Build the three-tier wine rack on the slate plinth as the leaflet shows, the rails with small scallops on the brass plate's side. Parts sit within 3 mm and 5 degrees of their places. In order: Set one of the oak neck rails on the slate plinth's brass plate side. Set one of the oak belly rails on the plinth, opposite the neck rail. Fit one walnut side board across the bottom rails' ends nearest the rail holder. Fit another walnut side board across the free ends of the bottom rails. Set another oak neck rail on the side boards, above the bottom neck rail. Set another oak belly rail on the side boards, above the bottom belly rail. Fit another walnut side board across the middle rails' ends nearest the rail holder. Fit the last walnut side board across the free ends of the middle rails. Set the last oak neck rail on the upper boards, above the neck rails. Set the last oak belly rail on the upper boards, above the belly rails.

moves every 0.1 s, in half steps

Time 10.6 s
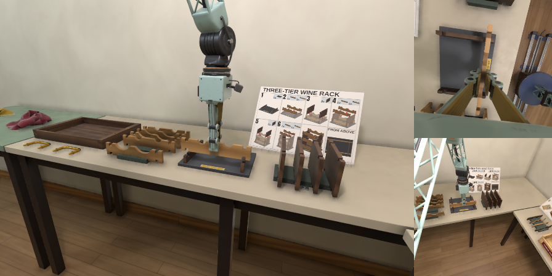C519 R508573435500600500468500405011e463391385

hold
hold
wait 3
R499506502
R500512503
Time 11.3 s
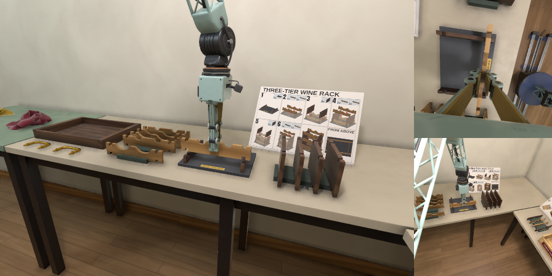C519 R508573435500600500468500405011e463392386

R500516503
R500518500
R498518499
R498518499
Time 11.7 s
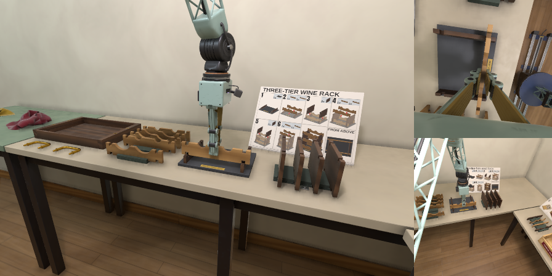C519 R508577435500600500468500405011e464394387

R500516500
R500518500
R500518500
R500516500
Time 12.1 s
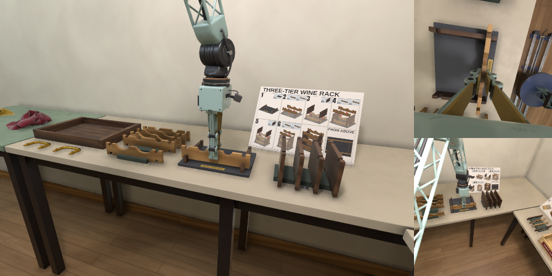C519 R508581435500600500468500405011e465397388

R500508500
hold
hold
R500504500500500500521
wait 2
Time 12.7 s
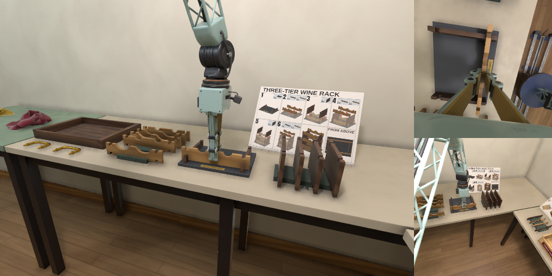C519 R508582435500600500468500405013e465398389

hold
hold
R500498500
hold
hold
